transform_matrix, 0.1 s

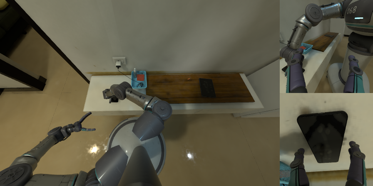R 431 -118 29, 23 -25 -94, 73 68 -1, 83, tips 0 -50 96, 8 49 97, -8 49 97. L 274 98 273, -37 -92 -12, -92 38 -8, 83, tips 0 50 96, 8 -49 97, -8 -49 97. Camera 22 -43 832, 29 -30 -91, -72 -69 0
right matrix: -0.644 0.730 0.228 0.431 0.685 0.683 -0.252 -0.118 -0.340 -0.006 -0.940 0.029; gripper: 0.083; thumb: 0.000 -0.050 0.096; index: 0.008 0.049 0.097; middle: -0.008 0.049 0.097
left matrix: -0.117 -0.922 -0.370 0.274 -0.085 0.380 -0.921 0.098 0.989 -0.076 -0.123 0.273; gripper: 0.083; thumb: 0.000 0.050 0.096; index: 0.008 -0.049 0.097; middle: -0.008 -0.049 0.097

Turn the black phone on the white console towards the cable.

right matrix: -0.644 0.730 0.230 0.433 0.685 0.684 -0.252 -0.122 -0.341 -0.005 -0.940 0.015
left matrix: -0.117 -0.922 -0.370 0.274 -0.085 0.380 -0.921 0.097 0.989 -0.077 -0.123 0.273
